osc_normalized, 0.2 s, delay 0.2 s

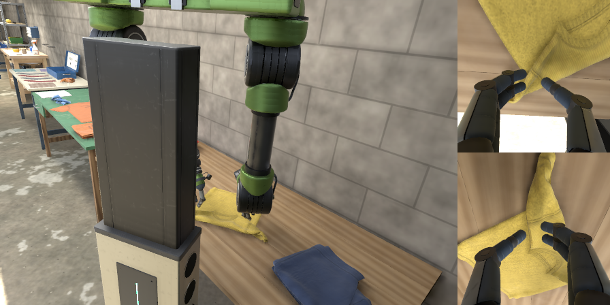R 468 -124 72, 0 0 -100, -94 33 0, 24, tips 0 -21 145, 12 20 147, -12 20 147. L 445 139 71, 1 0 -100, -49 -87 0, 24, tips 0 21 146, 12 -20 146, -12 -20 146. Base. Camera -633 -384 850, 87 31 -39, 36 -93 7

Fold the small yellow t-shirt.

[0.018, 0.036, -0.020, -0.002, 0.003, 0.013, 0.62, 0.000, 0.000, 0.000, 0.000, 0.000, 0.000, 0.000, 0.000, 0.000, 0.018, -0.036, -0.017, -0.007, 0.010, -0.145, 0.62, 0.000, 0.000, 0.000, 0.000, 0.000, 0.000, 0.000, 0.000, 0.000, 0.000, 0.000, 0.000]
